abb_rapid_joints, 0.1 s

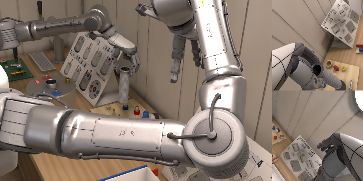R joints 60 86 -15 113 -93 98 -139, 499 -333 538, 0 0 -100, 100 0 0, 104, tips 9 -10 133, 25 112 135, 7 113 135, -11 113 131. L joints 65 45 -50 91 79 -65 -4, 736 113 299, 1 0 -100, -53 85 -1, 32, tips 15 -26 134, 25 -75 135, 7 -74 136, -11 -46 62. Torso joints 776. Base. Camera -278 -866 980, 65 59 -48, 68 -73 3
T_ROB_R: MoveAbsJ [59.9,85.9,-15.2,113.1,-93.4,97.7,-139.1], vmax, fine, tool0;
T_ROB_R: g_MoveTo 103.7;
T_ROB_R: Set_thumb [8.8,-9.9,133.1];
T_ROB_R: Set_index [24.9,112.2,134.9];
T_ROB_R: Set_middle [6.5,112.7,135.3];
T_ROB_R: Set_ring [-11.4,113.1,131.3];
T_ROB_L: MoveAbsJ [65.3,44.6,-49.8,91.4,79.0,-65.5,-4.1], vmax, fine, tool0;
T_ROB_L: g_MoveTo 32.1;
T_ROB_L: Set_thumb [14.6,-26.3,133.8];
T_ROB_L: Set_index [25.1,-74.8,135.2];
T_ROB_L: Set_middle [7.0,-74.2,135.5];
T_ROB_L: Set_ring [-10.7,-46.1,62.2];
Set_torso [776.4];
Set_base [0.0,0.0,0.0];

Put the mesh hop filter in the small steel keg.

T_ROB_R: MoveAbsJ [60.0,85.9,-15.2,113.1,-93.5,97.8,-139.1], vmax, fine, tool0;
T_ROB_L: MoveAbsJ [64.3,50.4,-45.7,94.5,89.4,-70.0,-15.7], vmax, fine, tool0;
T_ROB_L: g_MoveTo 17.6;
T_ROB_L: Set_thumb [14.5,-32.8,132.8];
T_ROB_L: Set_index [25.4,-72.5,135.2];
T_ROB_L: Set_middle [6.9,-70.8,134.4];
T_ROB_L: Set_ring [-10.6,-46.2,62.2];
